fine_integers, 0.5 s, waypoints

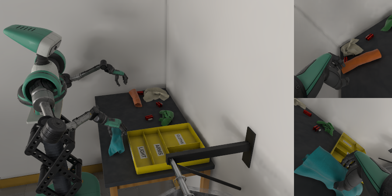R 407 -211 85, 19 2 -98, 98 -1 19, 52, tips 16 1 124, 21 69 126, 4 68 126, -13 64 122, -28 90 109. L 498 376 143, 13 3 -99, -97 -22 -14, 36, tips 15 -21 124, 21 -72 125, 4 -72 125, -13 -72 122, -27 -75 109. Base. Camera 329 -1633 1069, 16 87 -47, 98 -19 -3
40696,-21150,8460,21340,21214,2243,5247,1601,74,12410,2137,6875,12572,410,6768,12565,-1265,6385,12172,-2794,9012,10894,49817,37587,14281,-23655,18967,-1316,3591,1479,-2123,12402,2098,-7213,12495,403,-7214,12530,-1284,-7236,12166,-2730,-7499,10902,0,0,0

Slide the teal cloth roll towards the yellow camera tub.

41077,-28559,7680,21116,21115,2592,3757,1550,1748,12408,2100,6023,12365,450,6288,12435,-1244,6227,12133,-2762,9024,10900,49791,37582,14296,-23657,18966,-1314,3562,1491,-2100,12404,2095,-7219,12492,406,-7220,12527,-1282,-7241,12163,-2737,-7515,10902,7,-4,0
